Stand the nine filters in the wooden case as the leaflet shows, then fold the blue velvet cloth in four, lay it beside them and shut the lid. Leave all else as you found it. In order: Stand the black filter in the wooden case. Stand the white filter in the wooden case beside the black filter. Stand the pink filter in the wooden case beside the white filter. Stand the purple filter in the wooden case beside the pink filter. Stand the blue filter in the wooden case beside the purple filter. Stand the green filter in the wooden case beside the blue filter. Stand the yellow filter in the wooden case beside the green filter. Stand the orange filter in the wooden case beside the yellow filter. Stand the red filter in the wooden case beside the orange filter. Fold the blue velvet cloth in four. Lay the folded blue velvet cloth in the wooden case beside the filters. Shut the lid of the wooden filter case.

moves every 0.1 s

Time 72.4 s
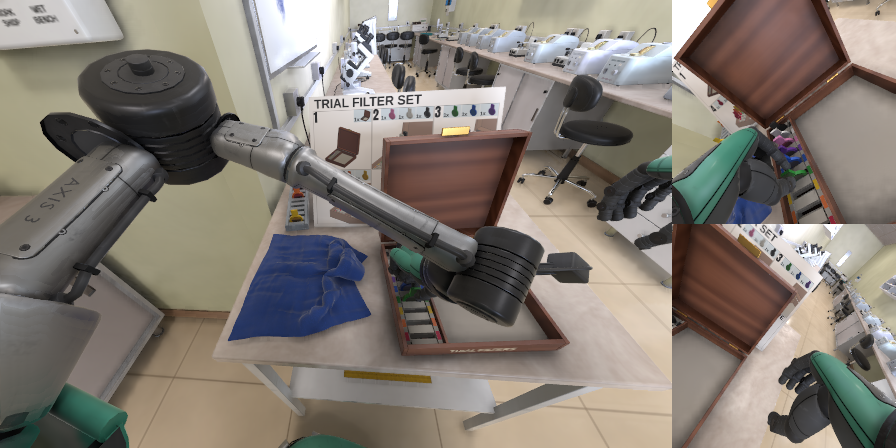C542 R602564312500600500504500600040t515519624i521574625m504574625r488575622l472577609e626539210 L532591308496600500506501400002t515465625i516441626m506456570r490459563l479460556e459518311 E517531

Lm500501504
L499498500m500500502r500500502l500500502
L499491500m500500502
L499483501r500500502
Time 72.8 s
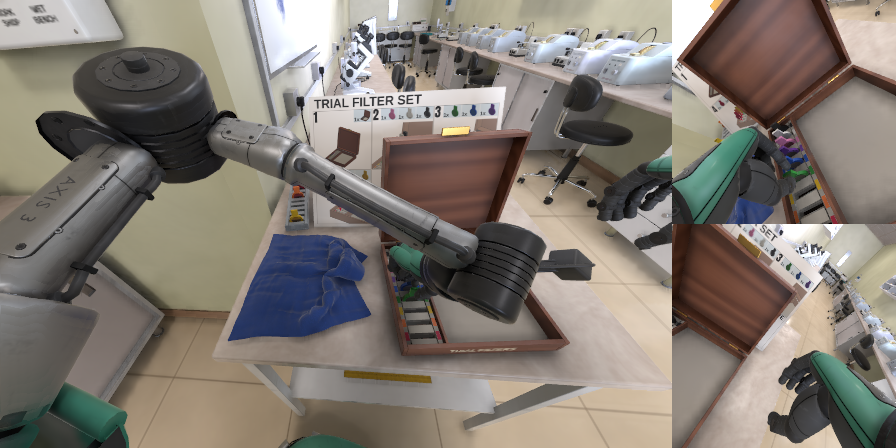C542 R602564312500600500504500600040t515519624i521574625m504574625r488575622l472577609e626539210 L532589308496600500506501400002t515465625i516440626m506457573r490459565l479460559e459517311 E517531

L494477506l500501501
L486476513e477486499
L473484525500500499500e461490500
L463494535500499499500e450497500
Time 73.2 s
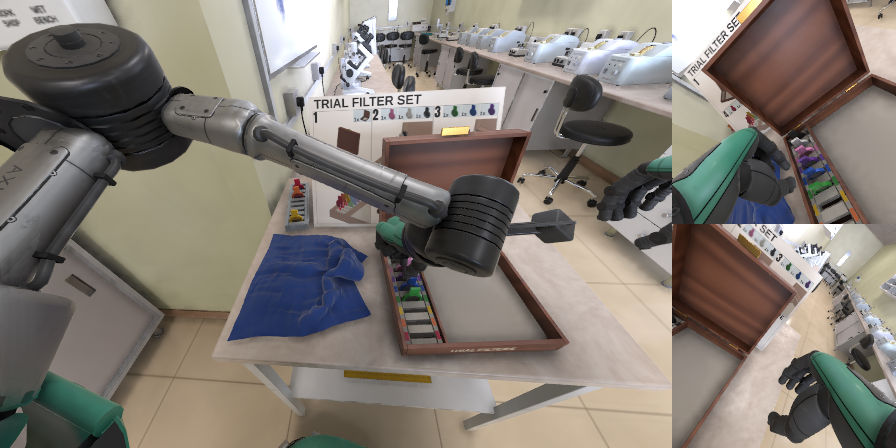C542 R602564312500600500504500600040t515519624i521574625m504574625r488575622l472577609e626539210 L524581315497600501506501400002t515466625i516440626m506457574r490459566l478461559e450513311 E517531

L456500540e446503499
L456500541e447504495
L456500541500500499500e448506491
L457500541e451508489
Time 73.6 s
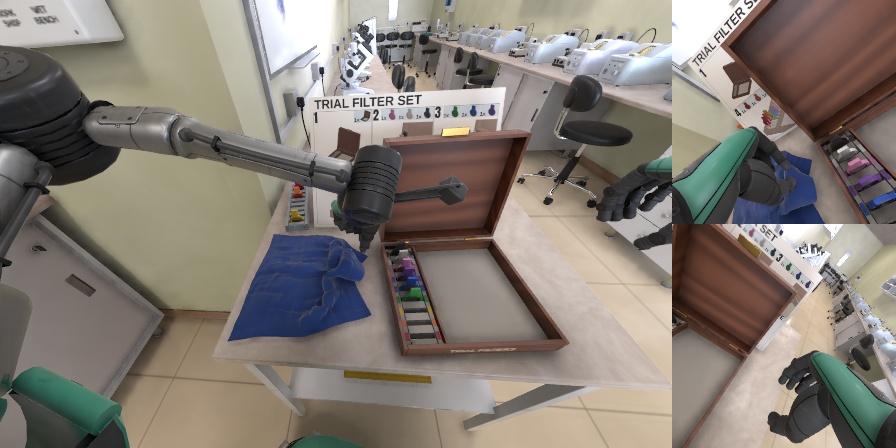C542 R602564312500600500504500600040t515519624i521574625m504574625r488575622l472577609e626539210 L507582331498600500507500400002t515466625i516440626m506457574r490459566l478461559e429515309 E517531

L456500541500499499500e455508486
L456500542
L456500542
L456500542
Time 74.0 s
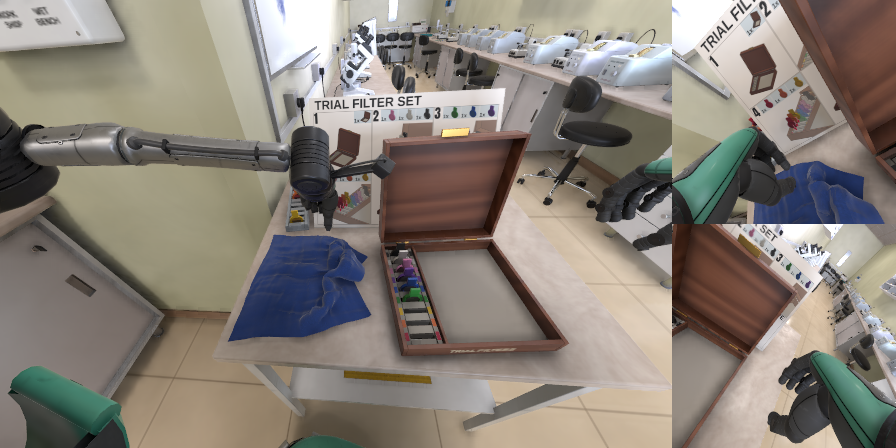C542 R602564312500600500504500600040t515519624i521574625m504574625r488575622l472577609e626539210 L490582348499600500508500400002t515466625i516440626m506457574r490459566l478461559e412519303 E517531

L456500541500499499500e472509485
L457500540e476507485
L460501537e482506488
L466503532
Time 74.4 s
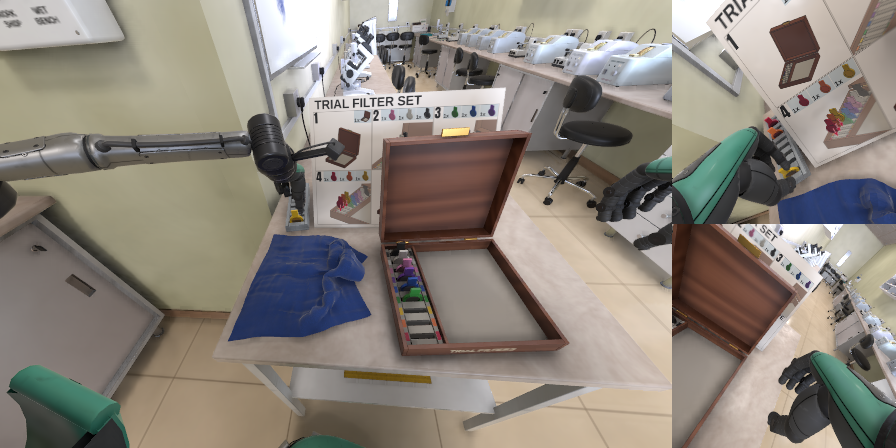C542 R602564312500600500504500600040t515519624i521574625m504574625r488575622l472577609e626539210 L473582364500600499509499400002t515466625i516440626m506457574r490459566l478461559e402522297 E517531

L477508522
L487512512
L495509504
L499503501
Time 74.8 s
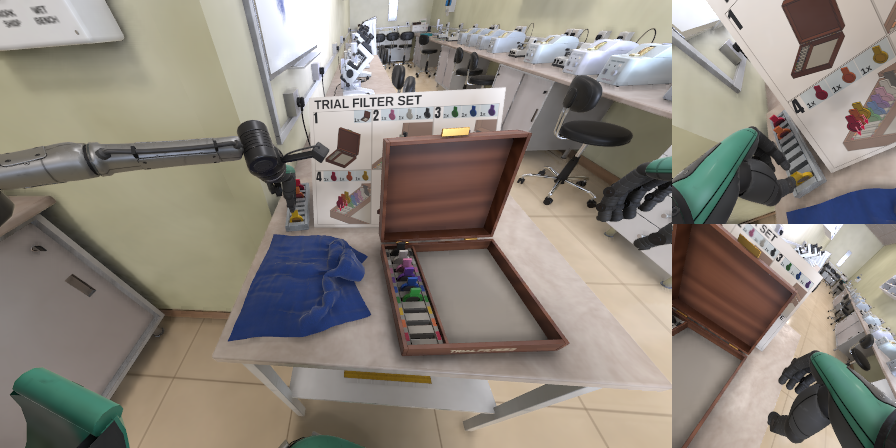C542 R602564312500600500504500600040t515519624i521574625m504574625r488575622l472577609e626539210 L468586369500600500509500400002t515466625i516440626m506457574r490459566l478461559e400524296 E517531

hold
hold
L500505499
L501511499
L501513499
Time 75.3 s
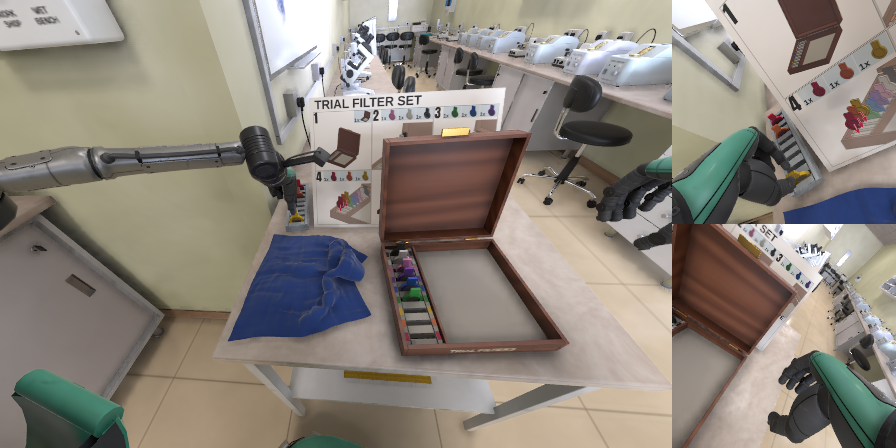C542 R602564312500600500504500600040t515519624i521574625m504574625r488575622l472577609e626539210 L468589368500600500509500400002t515466625i516440626m506457574r490459566l478461559e400525297 E517531

L500510500
L500505500
hold
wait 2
Lt500494500i500505500
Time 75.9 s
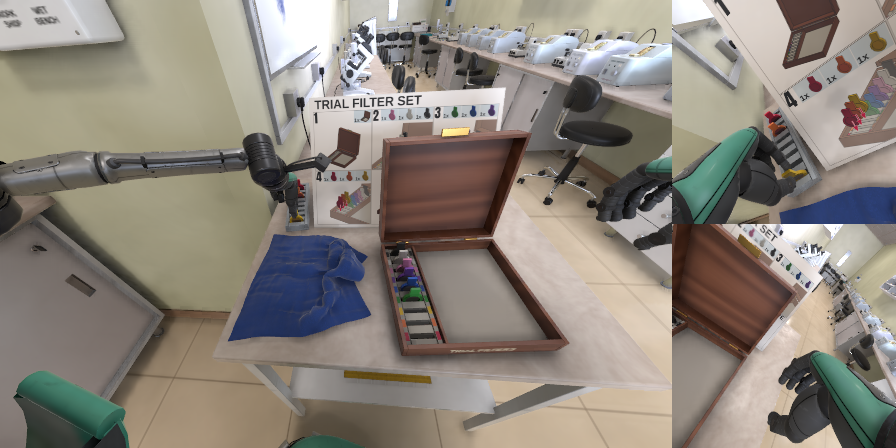C542 R602564312500600500504500600040t515519624i521574625m504574625r488575622l472577609e626539210 L468590368500600500509500400002t515466625i516440626m506457574r490459566l478461559e400526297 E517531

hold
Lt500494500i500506500
Lt500496499i500506499
Lt501495498i501505498m500500499r500500499l501500499
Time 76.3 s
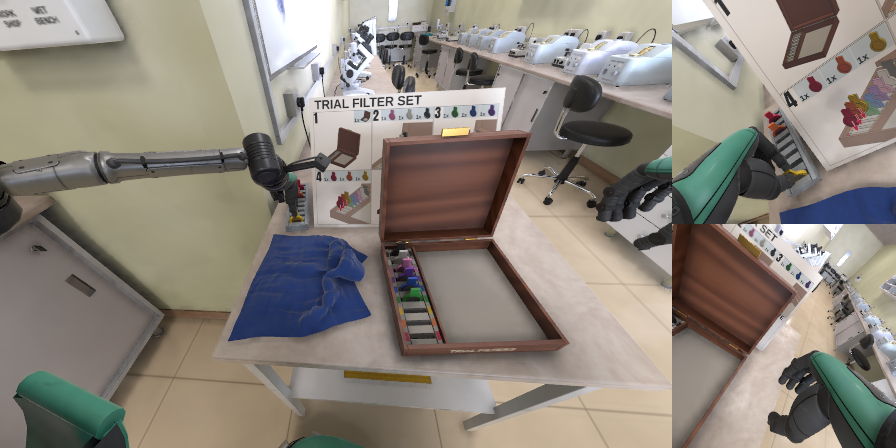C542 R602564312500600500504500600040t515519624i521574625m504574625r488575622l472577609e626539210 L468590368500600500509500400000t515461625i516444626m506457574r490459566l478461559e400526297 E517531

Lm500500497r500500497l501500498
L500496500l501500497
L500489500m500500497r500500497
L500480500
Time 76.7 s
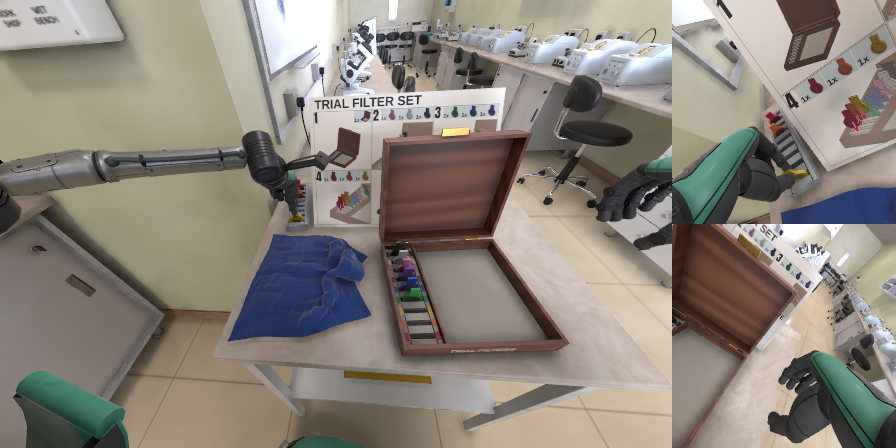C542 R602564312500600500504500600040t515519624i521574625m504574625r488575622l472577609e626539210 L468589368500600500509500400000t515461624i516444626m506457571r490459563l479461557e400526297 E517531

L500473500
L504467495e499488497
L512464488e502485497
L523469477e505486501
